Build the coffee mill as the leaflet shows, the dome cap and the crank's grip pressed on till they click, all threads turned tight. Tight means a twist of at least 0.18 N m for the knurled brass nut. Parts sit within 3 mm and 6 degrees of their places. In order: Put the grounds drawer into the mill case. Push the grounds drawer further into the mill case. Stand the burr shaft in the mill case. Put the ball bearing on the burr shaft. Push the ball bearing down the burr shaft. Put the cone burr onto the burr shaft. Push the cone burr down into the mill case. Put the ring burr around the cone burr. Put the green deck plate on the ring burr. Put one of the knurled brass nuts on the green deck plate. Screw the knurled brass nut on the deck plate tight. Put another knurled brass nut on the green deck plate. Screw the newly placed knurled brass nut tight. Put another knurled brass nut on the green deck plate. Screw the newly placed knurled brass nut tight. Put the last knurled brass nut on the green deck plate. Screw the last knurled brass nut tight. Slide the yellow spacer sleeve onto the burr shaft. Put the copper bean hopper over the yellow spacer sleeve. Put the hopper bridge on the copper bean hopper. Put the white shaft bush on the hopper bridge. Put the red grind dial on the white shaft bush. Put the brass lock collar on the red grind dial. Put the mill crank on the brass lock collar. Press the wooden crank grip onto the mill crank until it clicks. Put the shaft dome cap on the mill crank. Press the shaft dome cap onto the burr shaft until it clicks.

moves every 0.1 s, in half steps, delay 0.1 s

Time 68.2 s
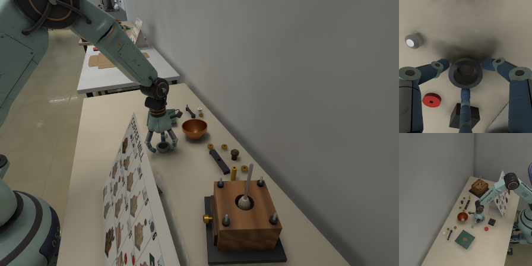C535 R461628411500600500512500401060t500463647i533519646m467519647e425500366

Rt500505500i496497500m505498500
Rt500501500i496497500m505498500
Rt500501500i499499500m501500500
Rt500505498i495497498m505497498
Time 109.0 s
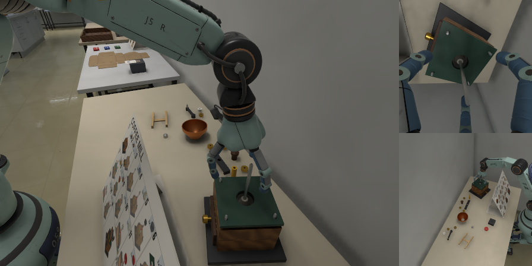C535 R525582334517599500599483498107t500435647i552530647m448530647e432491330

R534510588502510508500t500508500i491495500m510494500
R528530590502510506500t500508500i490494500m510494500
R523542587502510506500t500508500i490494500m510494500
R518552582502510508500t500508500i490494500m510494500
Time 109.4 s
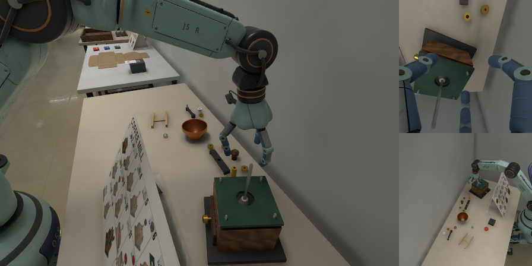C535 R532586353511599500599489491084t500445647i541524647m459523647e441501337

R516560577502510508500t500508500i489494500m511494500
R516566570502510506500t500511500i489494500m511494500
R514572565502508506500t500512499i495497499m505497499
R513578559502508506500t500512499i495497499m505497499
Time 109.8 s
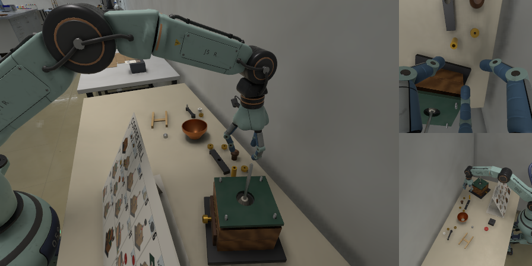C535 R535599370505600500598495483057t500457647i529517647m472516647e450514345

R513580552500508506500t500513500
R514576540501506504500t500501500i495497499m505497499
R512568526501504504500t500503500i499499500m501499500
R506552515501504502500t500503499i497498499m503499499
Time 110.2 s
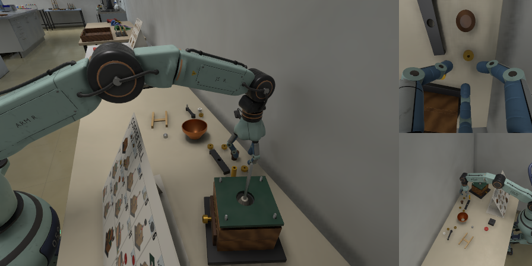C535 R538616380501600500598499478043t500467647i524514646m476514646e457531351

R504538507t500509498i493496498m507496498
R503516503t500501500i499499500m501500500
Rt500504499i495497499m504497499
R500500500t500499501i504503502m495503502
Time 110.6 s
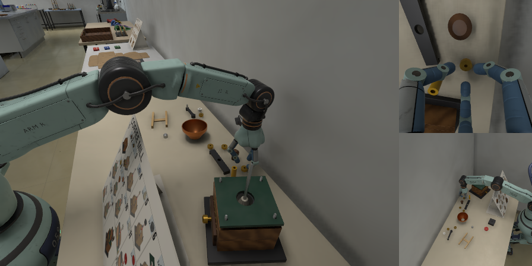C535 R539622381500600499597500477034t500472646i521512645m479512645e459539353

Rt500499501
R500502500i505503501
R500512500
R500522500
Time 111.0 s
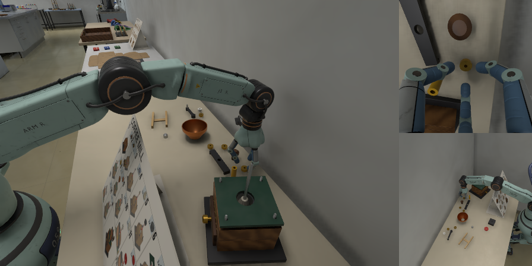C535 R539623381500600500597500477041t500471647i524514647m475514647e459539353

R501528502501502502500
R501528502
R500524500500500500500
R500516500t500505500i496498500m505497500
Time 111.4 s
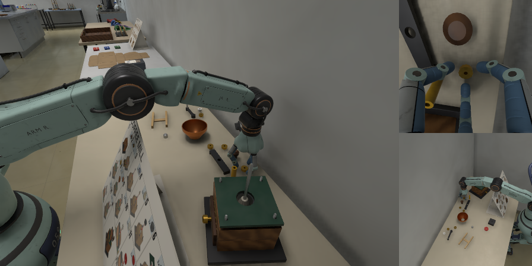C535 R539628381499600500597501476041t500471647i525515646m475514647e460543353

R500510500
Rt500505500i496498500m505497500
R500502500t500505500i496498500m505497500
Rt500505500i496498500m505497500
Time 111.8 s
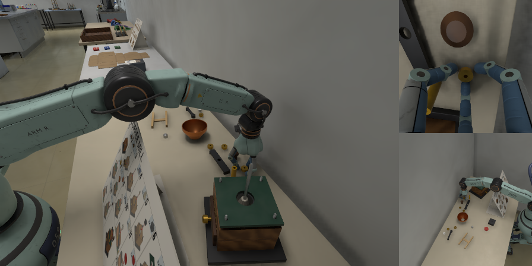C535 R539631381499600500597500476031t500477647i521513646m480512647e461544353

Rt500505500i496497500m505497500
Rt500505500i496497500m505497500
Rt500505500i496497500m505497500
Rt500502499i498499499m504498498
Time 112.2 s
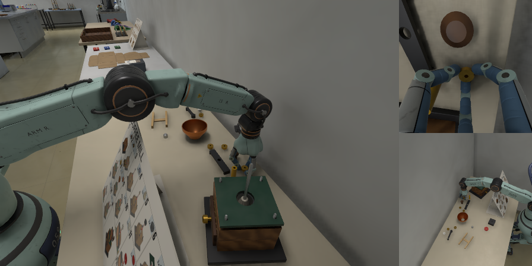C535 R539631381499600500597500476022t500482647i518510647m484509648e461544353

Rt500506497i492496496m509495495
Rt500510495i487493493m513492492
R500496500t500511495i486492493m514492492
R498478501500494500500
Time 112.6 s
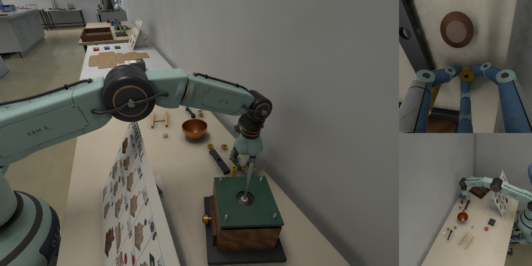C535 R539631381499600500597501476019t500483646i517510646m486508646e461544353

R496456499500486500500
R487438499500464500500i487492493
R480428497500442500500
R480430495500434500500
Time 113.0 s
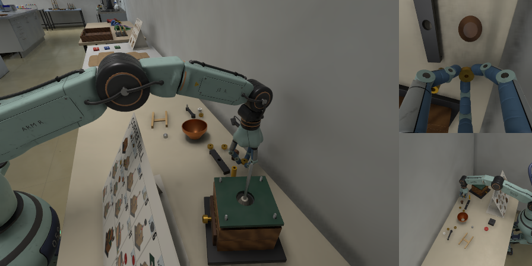C535 R537621381500600500600500495019t500483646i517510646m486508646e459537353

R481434493500430500500
R483442490501430502500
R486446487499430502500
R488450487498430501500
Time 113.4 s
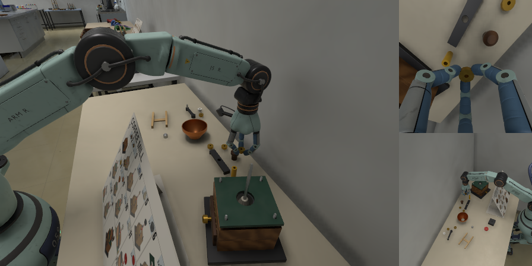C535 R533607380499600500589500546019t500483646i517510646m486508646e454525351

R490450486500430500500
R489452482500430500500
R492454479500430500500
R496458478501432502500t500510495m513494493
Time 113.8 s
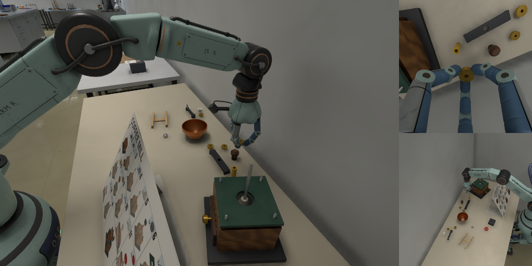C535 R531596376500600500552500585019t500483646i517510646m486508646e450517349

R497460476501432502500
R499460473500428500500
R500462471498430501500
R505466465498430501500
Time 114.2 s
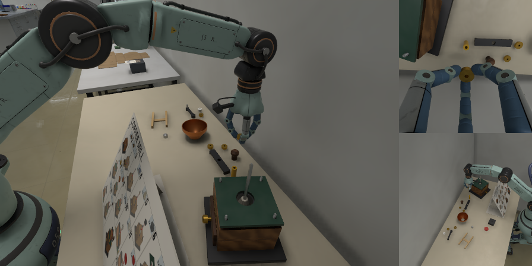C535 R530587371499600500502500600019t500483646i517510646m486508646e448512346

R507472460500430500500
R511476457500430500500
R514480454500432500500
R517488451500430500500
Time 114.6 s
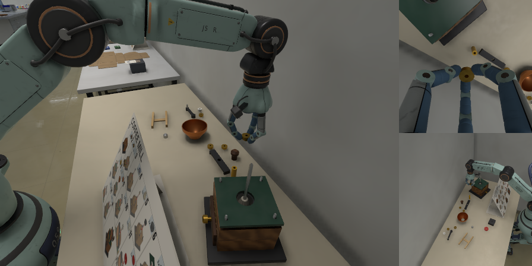C535 R532581362499600500452500588019t500483646i517510646m486508646e448511342

R519496449500430500500
R522506446500428500500
R524516445500430500500
R522528448500436500500
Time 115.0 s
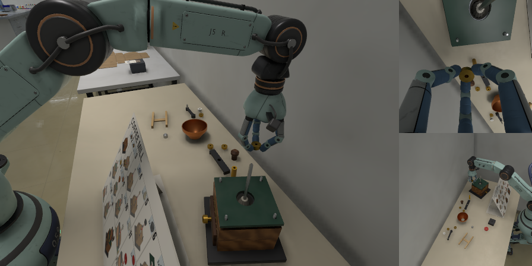C535 R536581351499600500414499552019t500483646i517510646m486508646e451513337

R518534455500444500500
R511536468499460498500
R503530482499474498500
R500516494500486500500
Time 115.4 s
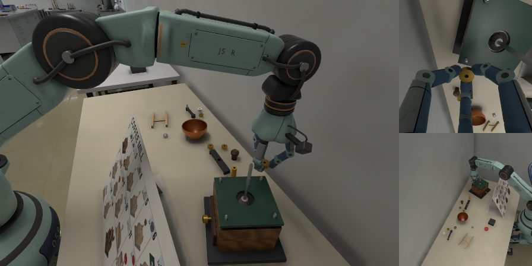C535 R540588342499600500402499518019t500483646i517510646m486508646e454516333

Ri486492492m514495493
hold
R500500500
R500502500
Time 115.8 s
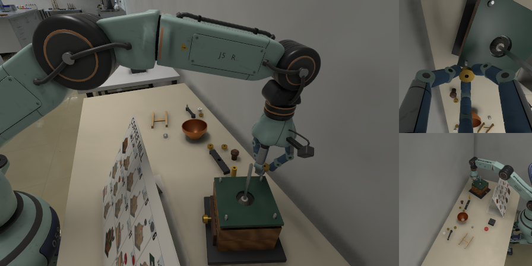C535 R540589342499600500401499514019t500484646i517510646m486509646e454517333

R500516500
R501528502498500501500
R502530501
R500524500
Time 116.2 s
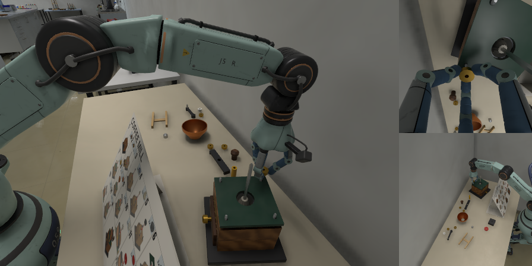C535 R540594342499600499401499514019t500484646i517510646m486509646e455518333

R499518498
R500512500
R500508500
hold
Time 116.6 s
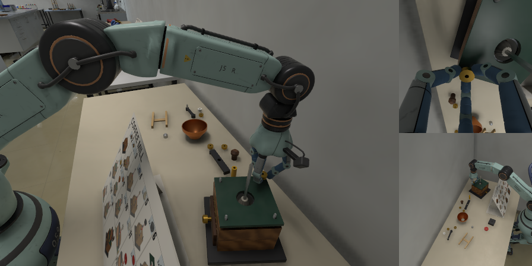C535 R540597342499600499401499514019t500484646i517510646m486509646e455519334

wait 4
R501500498
hold
hold
R501504498
R501508498501506498500
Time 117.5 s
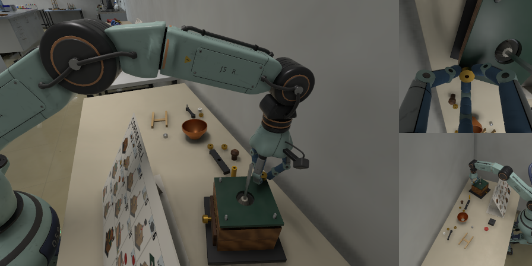C535 R540597342499600499401499514019t500484646i517510646m486509646e455519333

R501508496501546498500
R501502496500588500500
R503502495500608500500t501508496i486492493m514492493
R501502496500610500500
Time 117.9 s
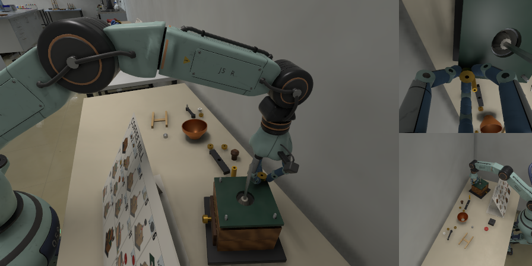C535 R540598342500600500407500536019t500484646i516510646m486510647e455518333

R501500496500612500500
R501502496500614500500
R501502496500612500500
R499500496500610500500
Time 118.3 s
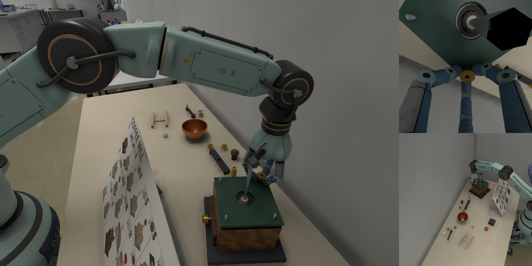C535 R540598341500600500474500596019t500485645i517511646m486510646e455518333

R499502496500612500500
R499502496500614500500
R499500498500612500500
R499502498500614500500
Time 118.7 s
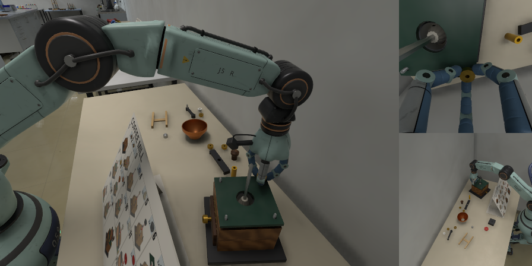C535 R539598341500600500553500585019t500484645i518510646m487509646e455518333

R499502498500612500500
R498502499500612500500t501508496i484494492m511493493
R498502501500612500500
R500502500500614500500
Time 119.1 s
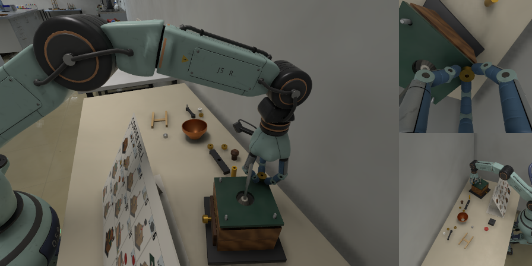C535 R539598341500600500598500518019t500484646i518509646m488509646e454517333

R500500500500612500500
R500500500500612500500
R500500500500612500500t501510496i483494492m511494494
R501500502500610500500
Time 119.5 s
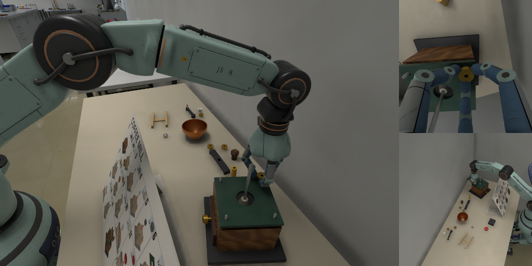C535 R539598341500600500579500438019t500483646i517509646m487508646e454517333

R502502501500610500500
R502502499500612500500
R502500499500612500500
R504500499499614498500
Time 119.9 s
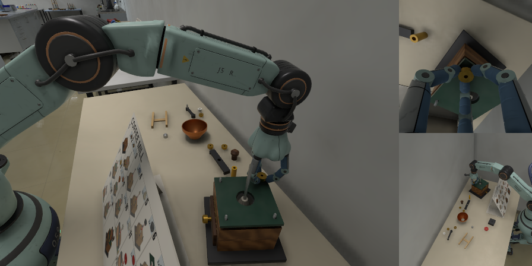C535 R539598342499600500508500400019t500483646i516510645m485507646e455518333

R504500499499612498500
R504502499500610500500t501507497i490494495m511497496
R504502499500610500500t500502499i497497498m504499498
R504500499500596500500t500498500i501500500m500501500
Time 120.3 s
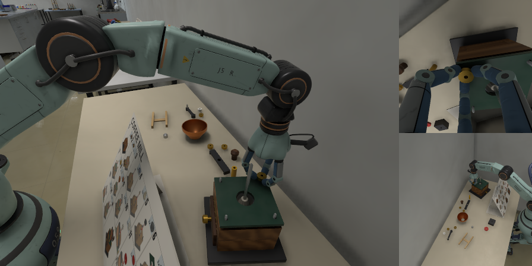C535 R539599342499600500431500428019t500483646i515511645m484507646e455518333

R501500498500520500500t500496500i503501500m498501500
R499502498500436500500t500496500i503501500m498501500
R498502501500396500500
R498500501500388500500i501500500m500501499
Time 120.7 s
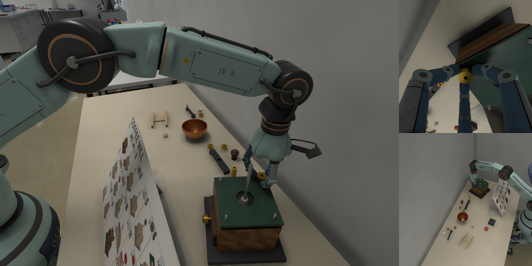C535 R540599341499600500420500440025t500479646i517511645m481509647e455518333

R498500501500388500500t500499500m499501499
R498500499500390500500i501500501m498502500
R498500499500388500500t500499501
R499500498500390500500i501500501
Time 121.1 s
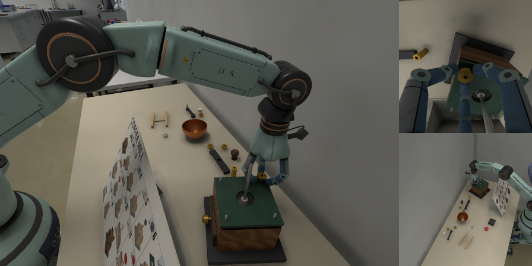C535 R539599341499600500492500400028t500478646i519512646m480510646e455518333

R499500498500388500500t500499500i501500500m500501500
R499500498500388500500
R499500498500390500500
R501500498500390500500
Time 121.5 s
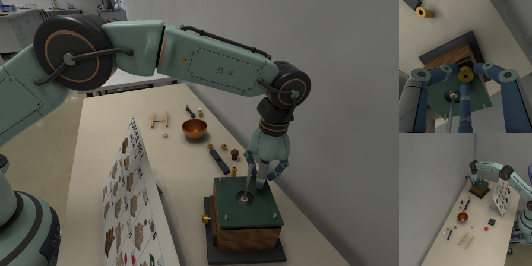C535 R539599341500600500561500420030t500477647i520512646m480511646e454517333

R501500498500390500500
R501500498500388500500
R502500499500388500500
R502500499500390500500
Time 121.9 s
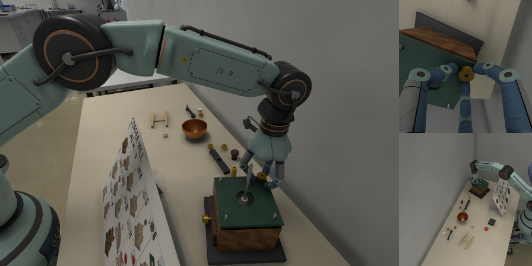C535 R539599341500600500600500502031t500477646i520512646m480512646e454517333

R500500500498388501500
R502500499498388501500
R502500501500388500500
R502500499500390500500i500499500
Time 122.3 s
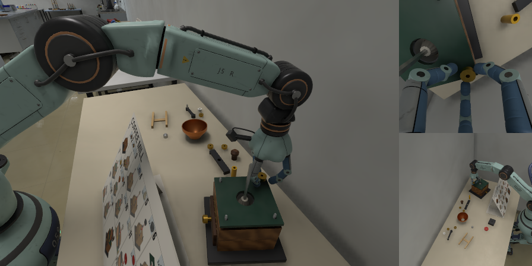C535 R540599341500600500566500575031t500477646i521513646m480512646e455518333

R502500499500390500500
R501500502500390500500
R501500502500390500500
R501500502500390500500
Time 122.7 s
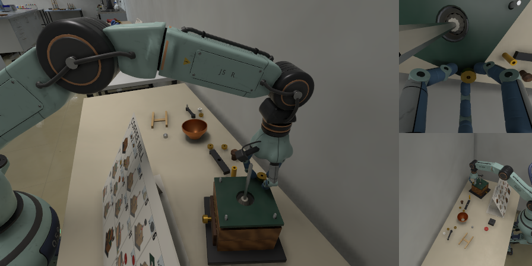C535 R540599341500600500489500599031t500477646i521512647m480512646e455518333

R501500504500388500500
R501500504500386500500t500504500i496498500m504498500
R501500502499388498500
R498500501499396498500t500504500i496498500m504498500
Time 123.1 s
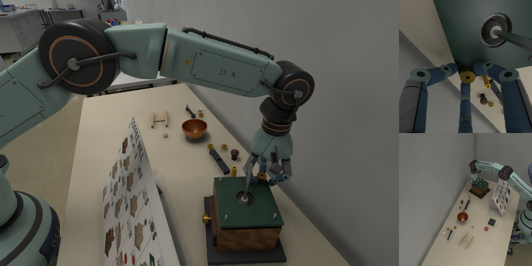C535 R540599341499600500419499558029t500477646i520511647m480511646e455519333

R498500501500436500500t500504500i495497500m504498500
R500500500500476500500t500504500i500499500m500501500
Rt500504500
Rt500505500i500500499m500501499
